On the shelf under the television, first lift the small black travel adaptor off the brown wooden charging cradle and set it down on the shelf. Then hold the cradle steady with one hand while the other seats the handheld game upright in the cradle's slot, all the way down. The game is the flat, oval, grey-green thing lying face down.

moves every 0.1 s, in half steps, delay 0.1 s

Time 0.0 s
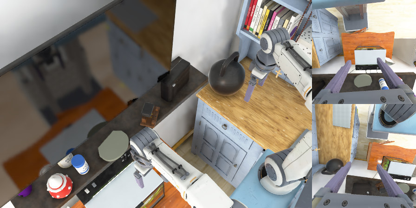C557 R580719402500600500433500426080e603659333 L488738333500600500433500426080e534659278

hold
L499502506500502504500
L496506517501506508500
L492512537504514518500
L486520558507522525481
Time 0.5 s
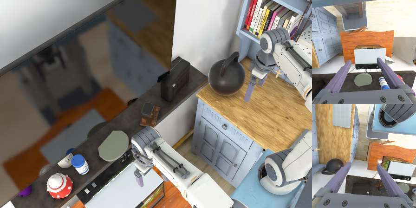C557 R580719402500600500433500426080e603659333 L487739334497600500431498427080e534659278

L478528583512530537500
L474534601516536543500
L472538617523540546500
L473540625527544546500
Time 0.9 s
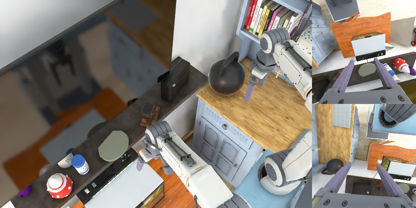C557 R580719402500600500433500426080e603659333 L483744348477597509421487440061e533659281

L473542631532546541500
L475544633536548537500
L475544629539548528500
L474540623540548520500
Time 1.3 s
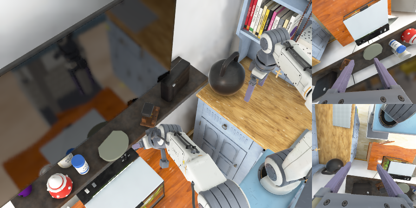C557 R580719402500600500433500426080e603659333 L478751371460585534412475459061e531661289

L475534611539544512500
L483528590533538505500
L493524569528532497500
L496520557523528494500
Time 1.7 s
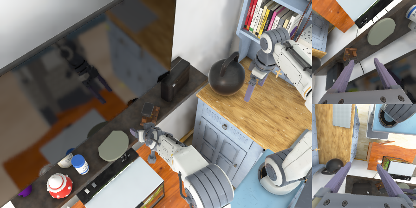C557 R580719402500600500433500426080e603659333 L475757389467572560406476477061e524664299

L498522557523532490500
L500526562526540483500
L505532564532548479500
L506532562532552475500
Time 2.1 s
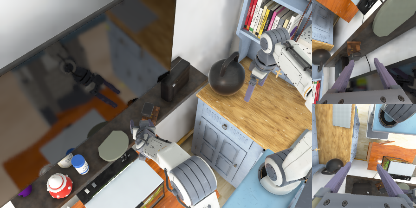C557 R580719402500600500433500426080e603659333 L475761399485564575401485494061e516669306

L507528554530550475500
L508520541524542479500
L507514527518532484500
L504508516511520489500
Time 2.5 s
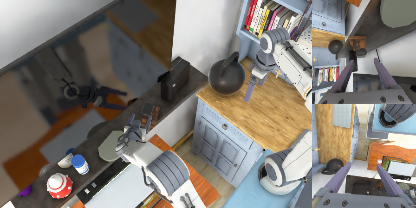C557 R580719402500600500433500426080e603659333 L476766408516551585402497520061e501681315

hold
L500502502502504498500
hold
hold
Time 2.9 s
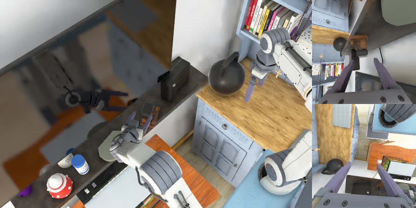C557 R580719402500600500433500426080e603659333 L476767410523547585404500526061e497686317

L503504508
L508510517
L513520533
L519528544
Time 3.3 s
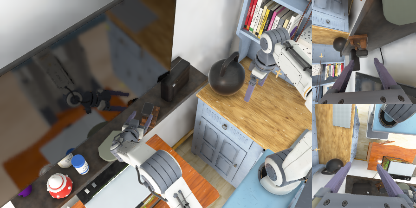C557 R580719402500600500433500426080e603659333 L477768411523547585404500527061e497686318

L519530550
L519530548
L514524541
L511520533
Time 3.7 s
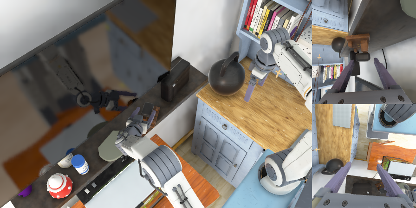C557 R580719402500600500433500426080e603659333 L480773420523547585404500527061e497691323

L506512523
L503508514
hold
L500500502
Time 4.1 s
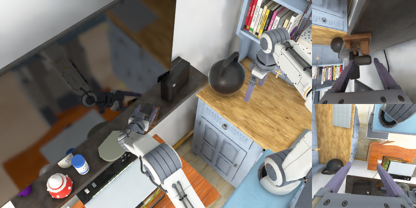C557 R580719402500600500433500426080e603659333 L481775424523547585404500526061e498694327

hold
L500500500500502500460
L500500500500502500460
L500500500500500500460
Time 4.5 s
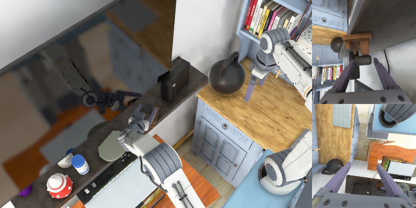C557 R580719402500600500433500426080e603659333 L481775424524547585404500527045e498695327

L500500500500500500490
L500500500500500500490
L500500500500500500490
hold
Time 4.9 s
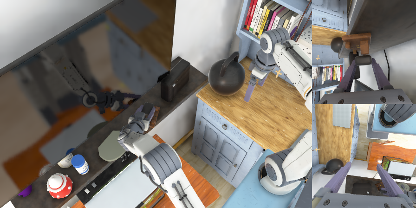C557 R580719402500600500433500426080e603659333 L481775424524547585404500527044e498695327

hold
hold
hold
L500496500
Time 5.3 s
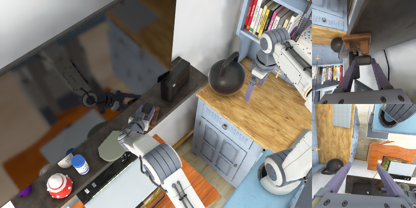C557 R580719402500600500433500426080e603659333 L481775424524547585404500527044e498695327

L500492498
L492484499500494500500
L480480498500486500500
L458484498500472500500
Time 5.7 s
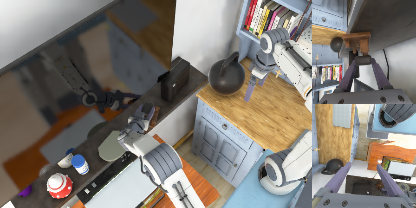C557 R580719402500600500433500426080e603659333 L480774424522547585403500525044e498694326

L437490494502458500500
L421498492500448500500
L415502491500444500500
L414514489500444500500
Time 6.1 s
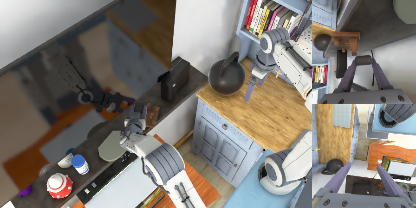C557 R580719402500600500433500426080e603659333 L470772423501547588400500501044e499691325

L418528488500446500500
L424542488500450500500
L434550489500456500500
L453552491500468500500
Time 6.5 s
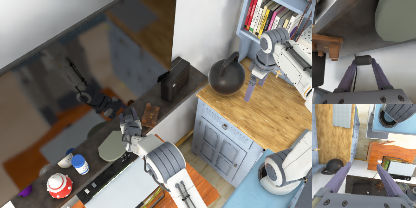C557 R580719402500600500433500426080e603659333 L456777421474547584404500471044e500692326

L469550493500478500500
L484538498
L494528499500494500519
hold
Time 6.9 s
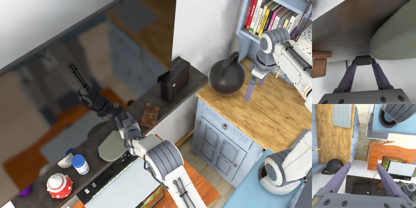C557 R580719402500600500433500426080e603659333 L451786420464547580409500459044e499698330

hold
L500502500
hold
L503496494
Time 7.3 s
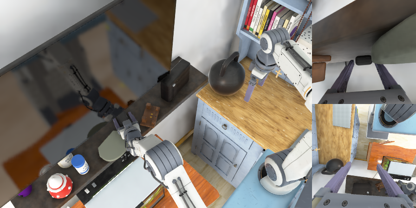C557 R580719402500600500433500426080e603659333 L451787420463547580409500458063e499699331

L508490483
L515478468
L519470454498500500500
L526466439490498499500
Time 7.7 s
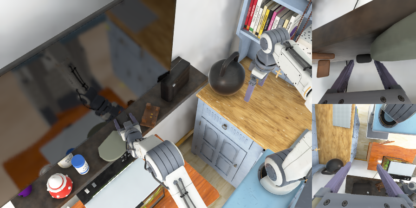C557 R580719402500600500433500426080e603659333 L452785417463547580409500458063e500697330

L529464427482494498500
L530468417471488493500
L525474411462484486487
L513480414460482482500
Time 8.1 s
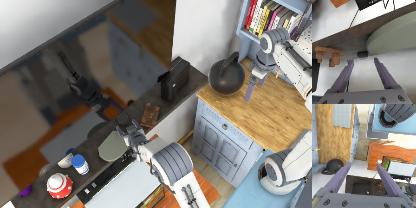C557 R580719402500600500433500426080e603659333 L457779404461557573411497455063e505685323

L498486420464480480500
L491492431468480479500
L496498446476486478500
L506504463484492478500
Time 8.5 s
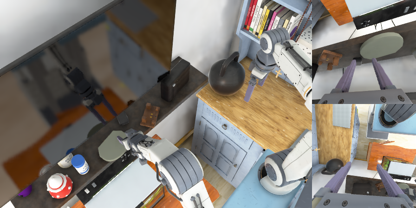C557 R580719402500600500433500426080e603659333 L457777390462575554416497445050e510676314

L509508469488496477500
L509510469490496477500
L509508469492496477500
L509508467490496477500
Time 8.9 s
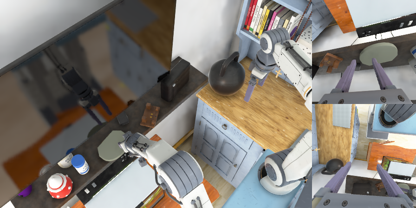C557 R580719402500600500433500426080e603659333 L459778385471583547418504443050e509675312

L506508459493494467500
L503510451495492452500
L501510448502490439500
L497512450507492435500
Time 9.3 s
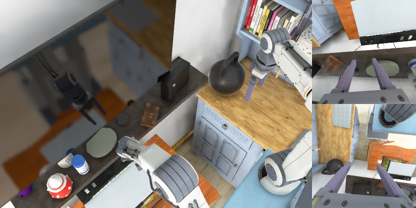C557 R580719402500600500433500426080e603659333 L460779378488590543423519439050e506675309

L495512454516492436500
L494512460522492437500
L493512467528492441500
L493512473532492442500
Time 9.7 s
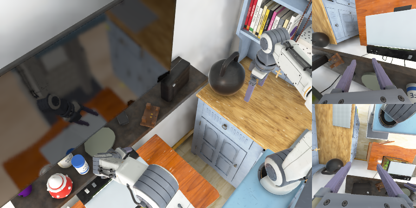C557 R580719402500600500433500426080e603659333 L459782370519584551440551439050e494680305

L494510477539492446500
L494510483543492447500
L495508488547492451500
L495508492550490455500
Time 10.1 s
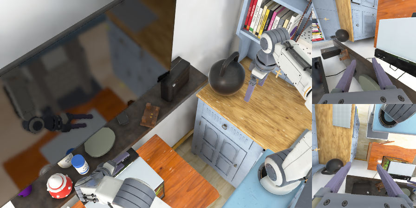C557 R580719402500600500433500426080e603659333 L458783366540560569464580452050e480690301

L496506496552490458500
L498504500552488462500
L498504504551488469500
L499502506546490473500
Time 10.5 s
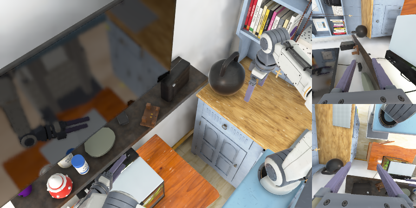C557 R580719402500600500433500426080e603659333 L457784366546525585488597478050e468706297

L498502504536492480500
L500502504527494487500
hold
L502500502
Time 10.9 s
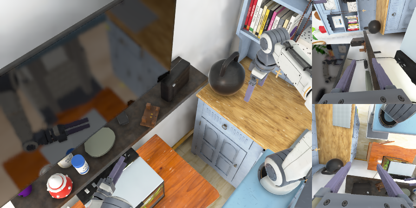C557 R580719402500600500433500426080e603659333 L457785366543502590499600498050e463719297

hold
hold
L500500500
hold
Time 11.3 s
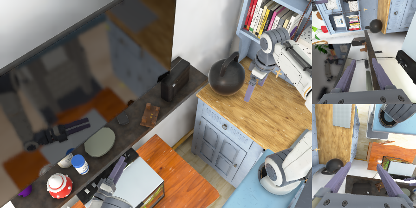C557 R580719402500600500433500426080e603659333 L457785367543500590500600500050e463720298

L498502500502496498500
L496506498502490496500
L489512495503480492500
L481516492505468489500
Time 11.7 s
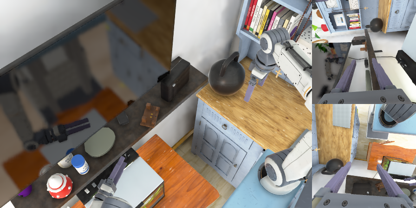C557 R580719402500600500433500426080e603659333 L456785367540499592501600500050e463720298

L473522489507456489530
L467526487505446489500
L460526486501442494500
L456526486498440498500
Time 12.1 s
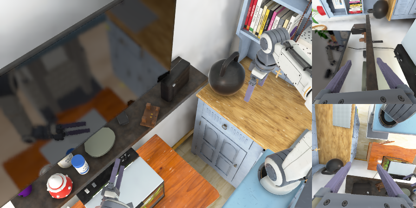C557 R580719402500600500433500426080e603659333 L452789365515494599507600505080e462722296

L455524489494442503500
L455520495491448507500
L458516506489458509500
L464510526491470509500
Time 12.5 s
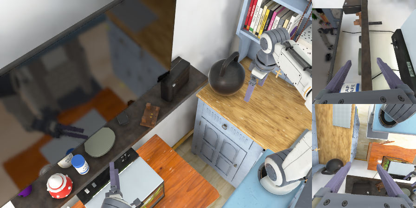C557 R580719402500600500433500426080e603659333 L444793363482497598503600503080e462722298

L472506541495482507500
L477502555
L480500560
L480500562
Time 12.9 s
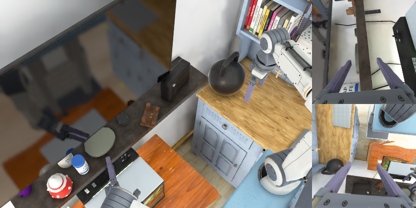C557 R580719402500600500433500426080e603659333 L439794370472500596500600500080e465721304

L482500558
L485500550
L490498537
hold
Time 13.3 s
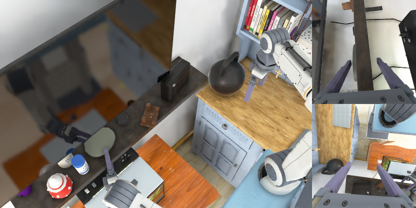C557 R580719402500600500433500426080e603659333 L436794380472500596500600500080e468723311

hold
hold
L500500500
hold
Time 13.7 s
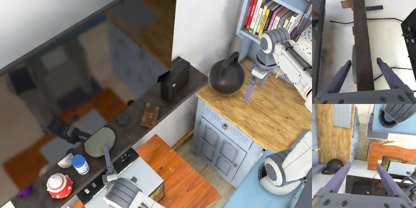C557 R580719402500600500433500426080e603659333 L436794382471500596500600500080e469723312

hold
hold
L500502500
hold
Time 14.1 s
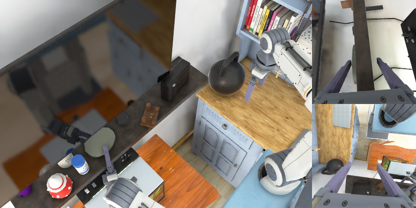C557 R580719402500600500433500426080e603659333 L436794382471500596500600500080e469723312

L502502498
L504500496
L505500493
L509500491
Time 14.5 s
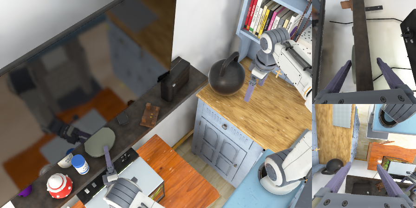C557 R580719402500600500433500426080e603659333 L436794381471500596500600500080e469723312

L513502489
L516502482
L520500478
L524500475
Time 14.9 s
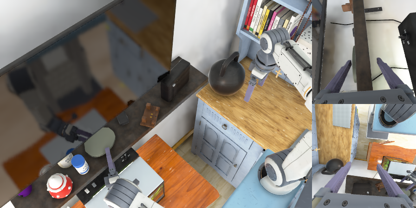C557 R580719402500600500433500426080e603659333 L438795379471500596500600500080e468723311

L525500473
L527502471
L527502471
L525500473
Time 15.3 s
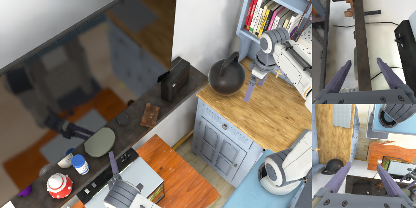C557 R580719402500600500433500426080e603659333 L443795374471500596500600500080e468722310

L524500477
L518500482
L511502489
L505502493
